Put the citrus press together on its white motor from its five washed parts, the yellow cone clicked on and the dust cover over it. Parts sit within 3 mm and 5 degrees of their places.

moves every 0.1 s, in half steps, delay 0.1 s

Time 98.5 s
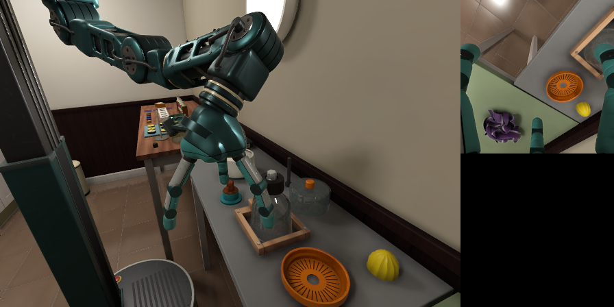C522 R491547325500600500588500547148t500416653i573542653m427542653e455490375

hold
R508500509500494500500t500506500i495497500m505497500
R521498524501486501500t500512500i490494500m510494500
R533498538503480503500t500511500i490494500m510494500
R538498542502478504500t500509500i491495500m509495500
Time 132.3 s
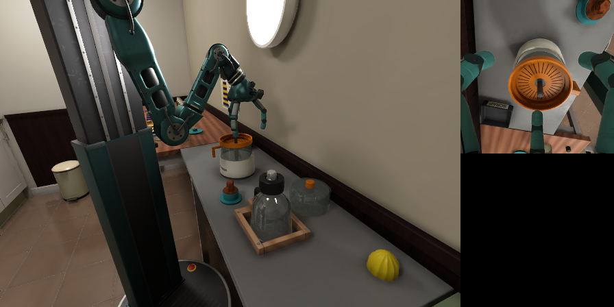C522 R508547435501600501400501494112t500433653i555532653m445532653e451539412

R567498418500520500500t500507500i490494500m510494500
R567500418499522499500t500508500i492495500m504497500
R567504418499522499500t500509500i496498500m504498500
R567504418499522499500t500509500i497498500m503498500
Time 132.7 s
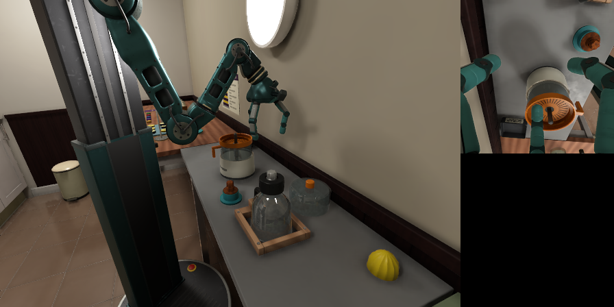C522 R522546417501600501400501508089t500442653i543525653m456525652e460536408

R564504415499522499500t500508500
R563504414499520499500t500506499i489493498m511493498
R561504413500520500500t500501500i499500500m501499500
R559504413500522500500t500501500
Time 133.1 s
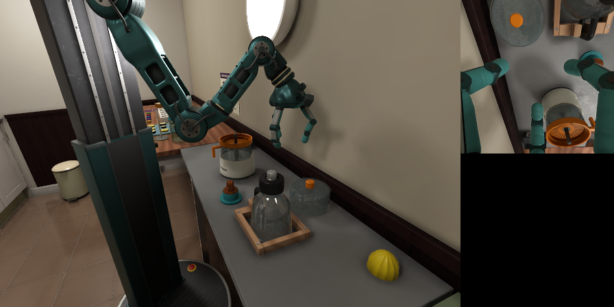C522 R537547398501600500403500524076t500452652i539522652m461523652e469533402

R557506412499522499500
R554506409499522499500
R550504408499522499500
R547504408499522499500
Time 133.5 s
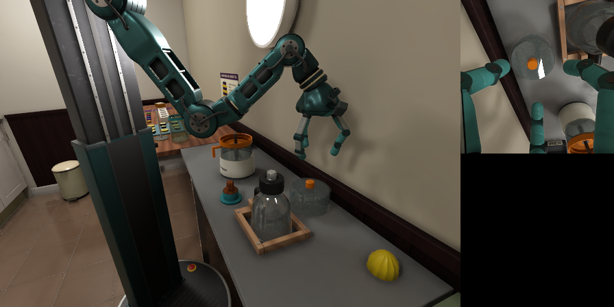C522 R549548379500600501408500539076t500453652i540523653m460523652e479527394

R544506405499520499500
R542506404499520499500
R541506403499522499500
R540506404499520499500
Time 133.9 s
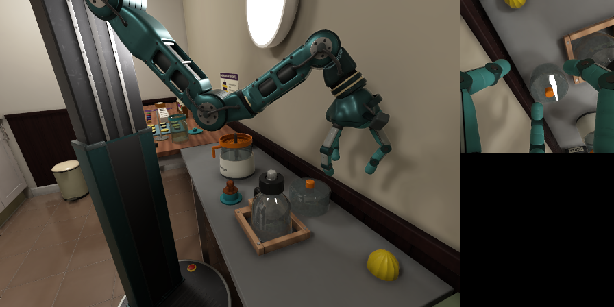C522 R559550358500600501416499554076t500453652i540523653m460523652e487520385

R538508406499516499500
R534512413499514499500
R527516433499510499500
R519516458499506499500
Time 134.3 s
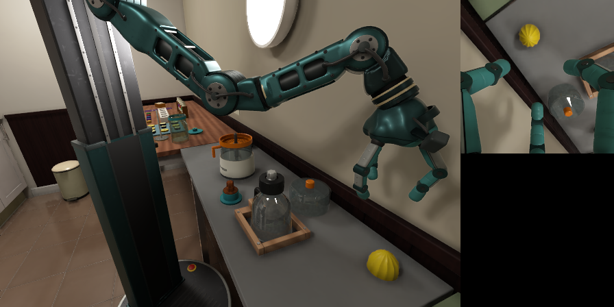C522 R567552337499600501423499564076t500453652i540523653m460523652e495508374

R509510481
R504504496
hold
hold
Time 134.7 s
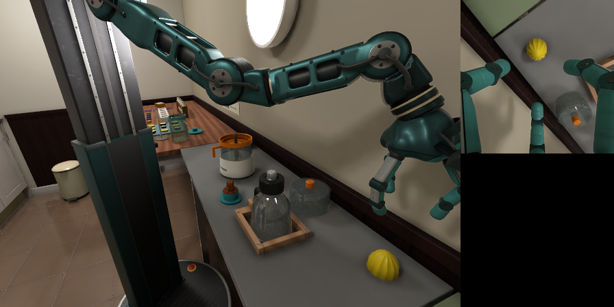C522 R569554331500600500425500566076t500453652i540523653m460523652e497503371

hold
hold
R500502500
R500514500e500514500
R499530501e500532500
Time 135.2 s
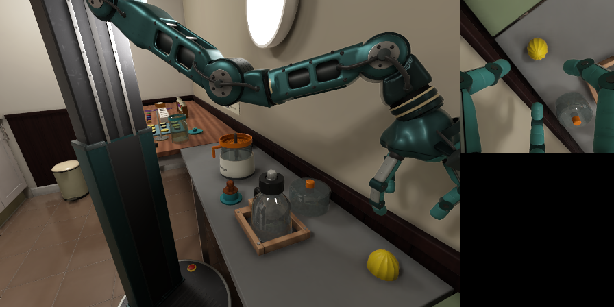C522 R570554331500600500425500566076t500453652i540523653m460523652e497503371

R500544500e500542500
R501552499e500542500
R500548500e500540500
R500540500e500538500
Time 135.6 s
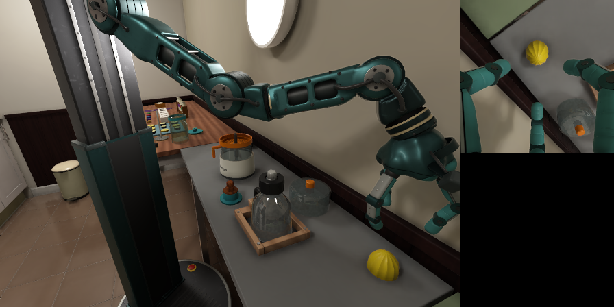C522 R570564331500600500425500566076t500453652i540523653m460523652e497511371

R500536500e500538500
R500536500e500538500
R500538500e500538500
R500536500e500538500
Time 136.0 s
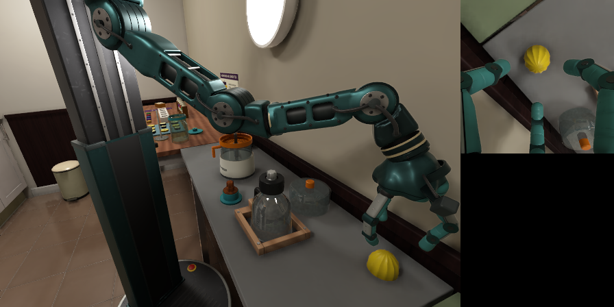C522 R569572331500600500425500566076t500453652i540523653m460523652e497520371

R500532500e500538500
R500520500e501534499
hold
hold
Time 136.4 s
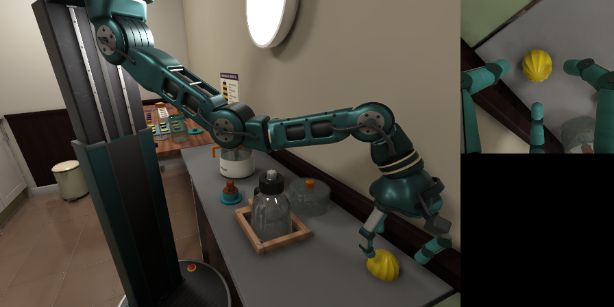C522 R569579331500600500425500566076t500453652i540523653m460523652e497528371

hold
hold
hold
R499530501t500505500i495497500m504497500
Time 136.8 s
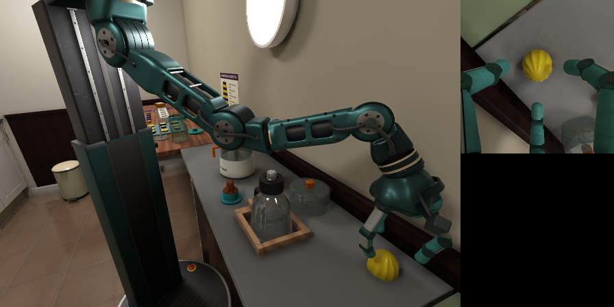C522 R569579331500600500425500566076t500453652i540523653m460523652e497528371

R499556501t500511500i491495500m509495500
R499560501t500512500i489494500m510494500
R500548500i494496500m507496500
R500532500t500509498i488493497m511493497
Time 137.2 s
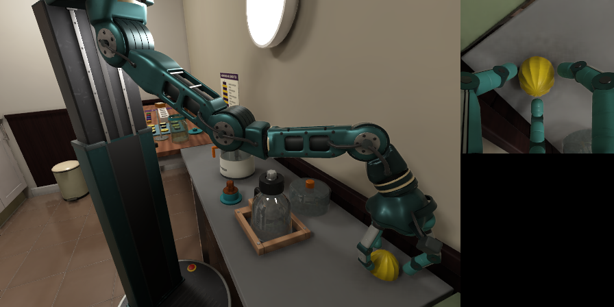C522 R569589331500600500425500566056t500464652i531518653m468518653e497529372

R500514500t500502500i498499500m502499500
Rt500503500i496498499m504498499
Rt500511497i487492495m514492495
Rt500519493i477487489m523486489
Ri477487489m523486489
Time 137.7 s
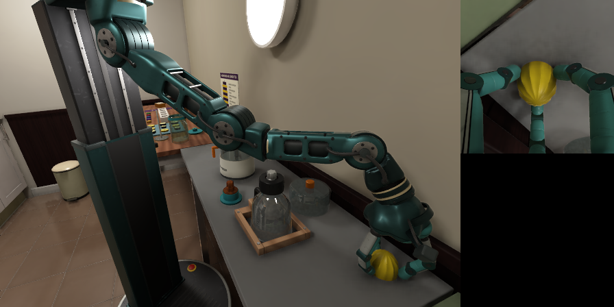C522 R569592331500600500425500566047t500468652i527516652m472516652e497529372

Rt500516494i479488491m521488491
Rt500515495i481489492m519489492
Rt500514495
R500494500i482490493m518489493e501492501
R500482500e501480501
R500468500t500513495e503466500
R500458500e501458501
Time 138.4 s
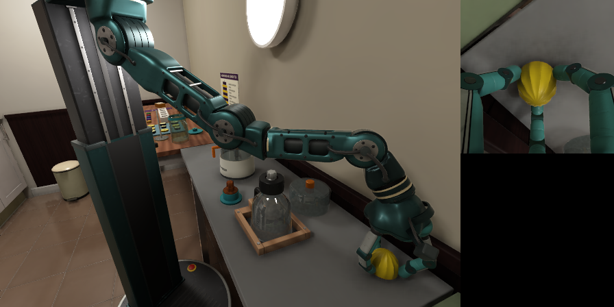C522 R569590331500600500425500566047t500468652i527516652m472516652e497527372

R500448500e501456501
R500444500e500458500
R500450500e500458500
R500458500e500458500
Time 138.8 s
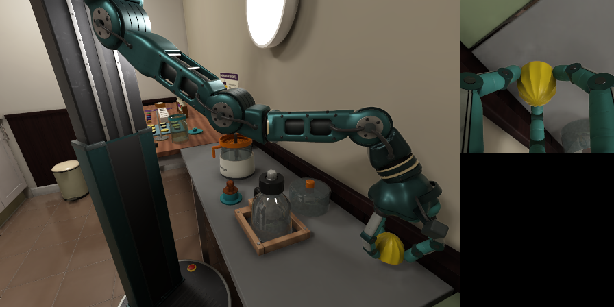C522 R569579331500600500425500566047t500468652i527516652m472516652e497518372

R500460500e501458501
R500458500e500458500
R499458501e500458500
R499458501t500514495i481489492e500456500
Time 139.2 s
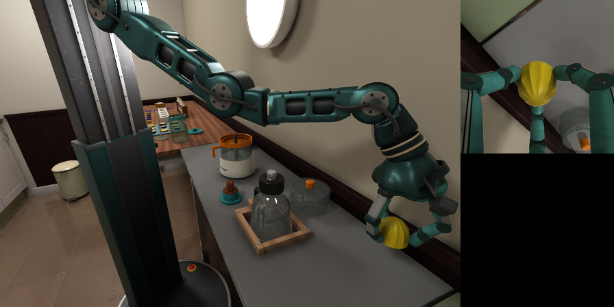C522 R569570331500600500425500566047t500468652i527516652m472516652e497509372

R500456500e500456500
R500458500e501456499
R500456500e500456500
R500456500e500456500
